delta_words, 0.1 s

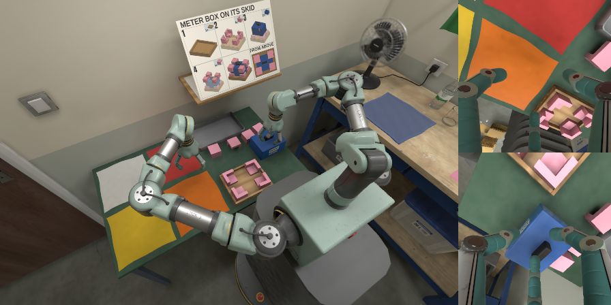R 202 832 693, -1 100 -1, -61 0 79, 49, tips 0 -33 147, 28 16 146, -28 17 147. L -170 814 540, 1 100 0, 1 0 100, 89, tips 0 53 146, 46 -26 147, -45 -26 147. Base. Camera 993, 0 81 59, 100 0 0

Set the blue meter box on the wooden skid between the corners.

R right 5 up 2 away 35 cw 6 open 1t500500500i499500500m500500500 L right 0 open 1t500499500i500500500m501500500 B500500500
